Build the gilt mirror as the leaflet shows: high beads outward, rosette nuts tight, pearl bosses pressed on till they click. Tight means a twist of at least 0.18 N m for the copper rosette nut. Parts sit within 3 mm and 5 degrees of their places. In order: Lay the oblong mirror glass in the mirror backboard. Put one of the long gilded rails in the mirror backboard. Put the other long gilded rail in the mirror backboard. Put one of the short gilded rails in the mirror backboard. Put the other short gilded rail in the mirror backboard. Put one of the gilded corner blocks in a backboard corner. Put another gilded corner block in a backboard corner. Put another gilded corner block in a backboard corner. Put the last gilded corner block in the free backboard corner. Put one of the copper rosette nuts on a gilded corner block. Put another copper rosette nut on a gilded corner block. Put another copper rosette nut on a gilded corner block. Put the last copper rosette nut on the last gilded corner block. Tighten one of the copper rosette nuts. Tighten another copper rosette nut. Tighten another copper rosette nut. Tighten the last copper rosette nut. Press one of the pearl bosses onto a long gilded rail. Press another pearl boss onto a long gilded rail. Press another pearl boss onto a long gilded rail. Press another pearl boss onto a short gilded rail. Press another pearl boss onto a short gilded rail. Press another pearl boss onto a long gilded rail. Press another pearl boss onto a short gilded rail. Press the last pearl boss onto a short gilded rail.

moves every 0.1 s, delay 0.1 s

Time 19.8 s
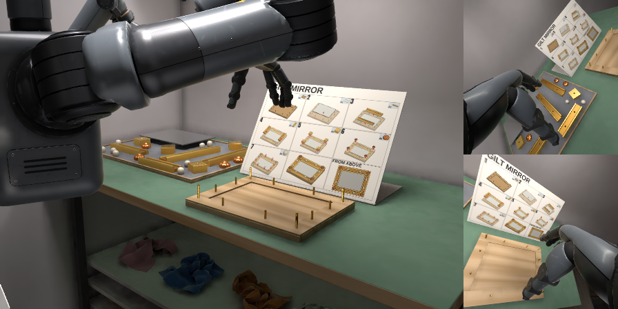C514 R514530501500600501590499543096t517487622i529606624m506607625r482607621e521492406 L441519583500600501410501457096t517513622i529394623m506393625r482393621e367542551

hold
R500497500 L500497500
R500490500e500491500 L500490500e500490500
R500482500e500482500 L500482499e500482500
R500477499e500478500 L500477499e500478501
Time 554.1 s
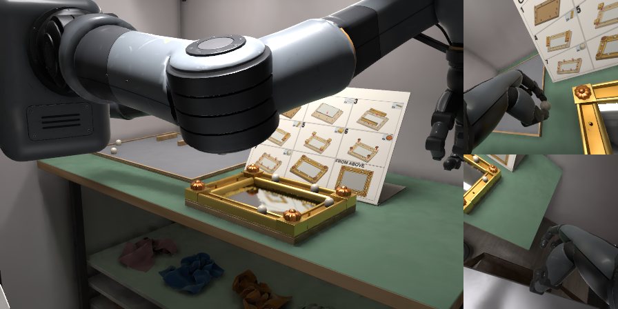C514 R573538399467591475572542555028t517516608i527577609m506544574r487540566e498510355 L496570552501600503472503404006t516470623i525440624m506455564r487458557e405542563

L522511462499511500500e522504490
L514518473500508500500
L506523488500504499500
L501520498
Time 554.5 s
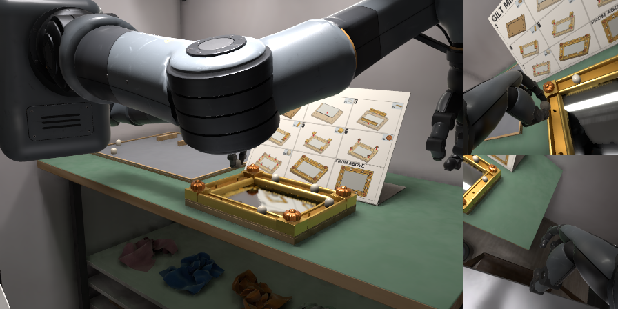C514 R573538399467591475572542555028t517516608i527577609m506544574r487540566e498510355 L504576537501600503458503409006t516470623i525440624m506455564r487458557e416543559

L499509500
hold
hold
hold
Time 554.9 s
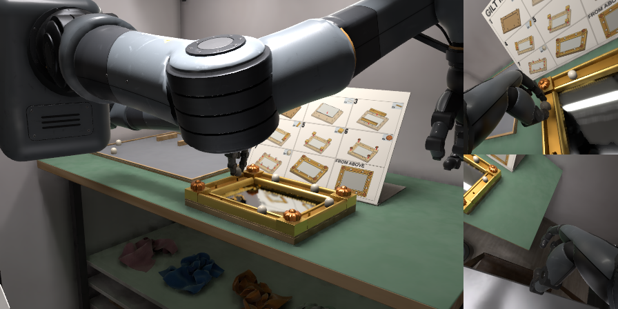C514 R573538399467591475572542555028t517516608i527577609m506544574r487540566e498510355 L504579537502600502458503409006t516470623i525440624m506455564r487458557e414545558

L500501501
L500503502
L500503502
L500503501
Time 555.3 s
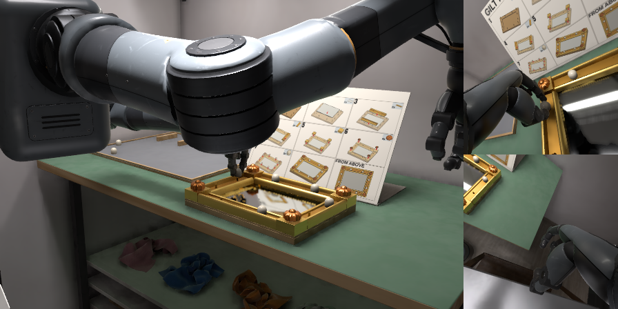C514 R573538399467591475572542555028t517516608i527577609m506544574r487540566e498510355 L504580538502600502458503409006t516470623i525440624m506455564r487458557e414545558

L500503500
L500503499
L500502499
L500502500
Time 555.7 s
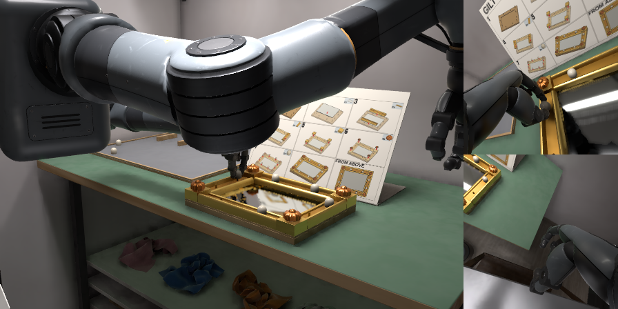C514 R573538399467591475572542555028t517516608i527577609m506544574r487540566e498510355 L504582538502600502458503409006t516470623i525440624m506455564r487458557e414546558

L500503500
L500503500
L500503500
L500503500
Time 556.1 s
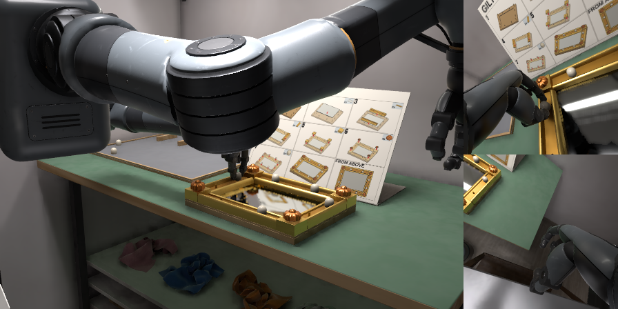C514 R573538399467591475572542555028t517516608i527577609m506544574r487540566e498510355 L504583538502600502458503409006t516470623i525440624m506455564r487458557e414546558

hold
hold
L500502500t504489497i499512496
L500503500t504481494i498519492
L500504500t504479493i498521491
